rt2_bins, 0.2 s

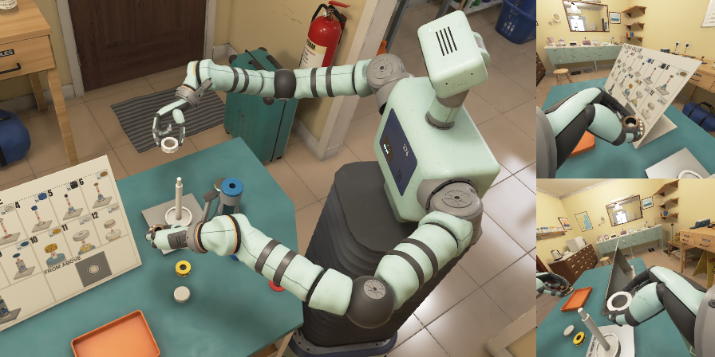R 647 -98 224, -4 87 -50, 100 4 0, 23, tips 13 14 105, 13 63 106, 5 38 52. L 677 144 195, 25 -66 -71, -94 -35 0, 12, tips 13 -22 104, 13 -56 105, 5 -38 53. Base. Camera 667 738 1105, -21 -61 -76, -98 16 15

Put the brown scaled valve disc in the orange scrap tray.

0 128 128 128 128 128 128 229 128 128 128 128 128 128 128 128 128 138 158 110 129 127 156 255 128 128 128 128 128 128 128 128 128 128 128 128
